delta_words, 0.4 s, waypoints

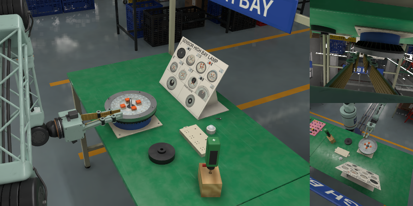R -176 801 1149, 90 3 43, -43 -2 90, 18. Camera 913, 0 54 84, 100 1 0

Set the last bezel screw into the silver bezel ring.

R right 17 up 45 away 1 tipaway 5 cw 6 tipleft 2
